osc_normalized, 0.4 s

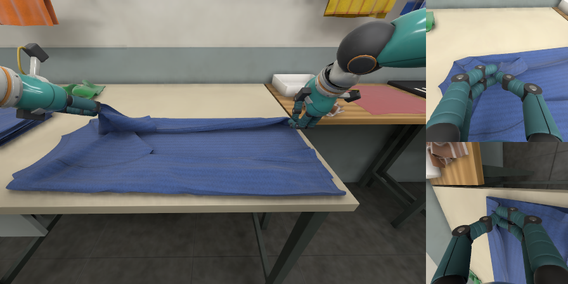R 630 -232 830, 58 1 -81, -81 0 -58, 0, tips 0 -3 141, 12 6 144, -12 7 145. L 571 278 888, 80 -20 -57, -23 -97 2, 0, tips 0 4 141, 12 -8 145, -12 -6 144. Base. Head 0 35. Camera 196 0 1058, 81 0 -58, 0 -100 0

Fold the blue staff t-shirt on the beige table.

[-0.090, -0.004, -0.051, 0.000, 0.000, 0.000, 1.00, 0.000, 0.000, 0.000, 0.000, 0.000, 0.000, 0.000, 0.000, 0.000, -0.184, 0.000, -0.153, -0.017, -0.024, -0.045, 1.00, 0.000, 0.000, 0.000, 0.000, 0.000, 0.000, 0.000, 0.000, 0.000, 0.000, 0.000, 0.000, 0.000, 0.000]
